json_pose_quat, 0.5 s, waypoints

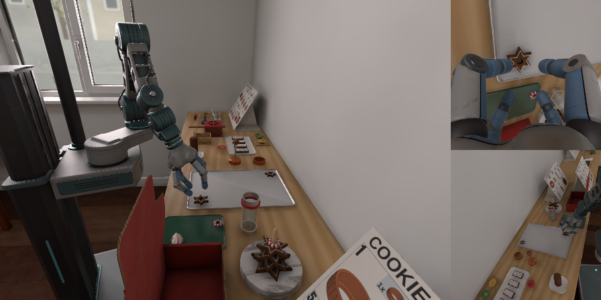R 349 -195 79, 35 -24 -91, 47 -79 39, 62, tips 0 -41 157, 40 0 158, 0 40 158, -40 0 158. Base. Camera 190 -887 540, 33 85 -42, 93 -35 2
{"arm": {"position": [0.349, -0.195, 0.079], "rotation": [0.168, 0.936, 0.278, 0.139], "gripper": 0.062, "thumb": [0.000, -0.041, 0.157], "index": [0.040, 0.000, 0.158], "middle": [0.000, 0.040, 0.158], "ring": [-0.040, 0.000, 0.158]}, "base": [0.000, 0.000, 0.000]}

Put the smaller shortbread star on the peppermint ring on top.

{"arm": {"position": [0.360, -0.192, 0.052], "rotation": [0.040, 0.958, 0.283, 0.036], "thumb": [0.000, -0.041, 0.158], "middle": [0.000, 0.041, 0.158]}}
